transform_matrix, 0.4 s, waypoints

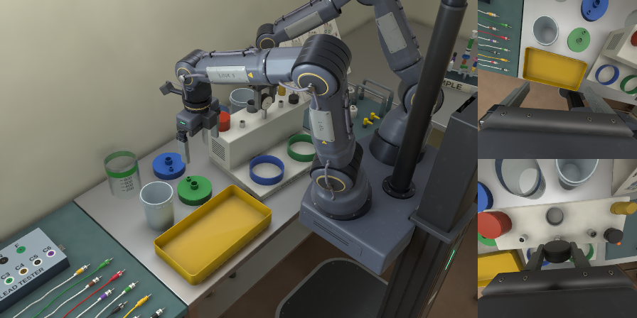R 461 6 207, 0 0 -100, -10 -100 0, 51. L 351 379 317, 0 -1 -100, 17 -99 1, 110. Base. Camera -383 999 1121, 52 -54 -66, -72 -69 0
right matrix: 0.995 -0.097 0.005 0.461 -0.097 -0.995 0.003 0.006 0.004 -0.003 -1.000 0.207; gripper: 0.051
left matrix: 0.985 0.172 -0.002 0.351 0.172 -0.985 -0.006 0.379 -0.003 0.005 -1.000 0.317; gripper: 0.110
base: 0.000 0.000 0.000

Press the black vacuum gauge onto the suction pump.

right matrix: 0.995 -0.097 0.000 0.461 -0.097 -0.995 0.002 0.007 -0.001 -0.002 -1.000 0.209; gripper: 0.066
left matrix: 0.986 0.168 -0.007 0.351 0.167 -0.986 -0.003 0.378 -0.008 0.002 -1.000 0.317
base: 0.000 0.001 0.001
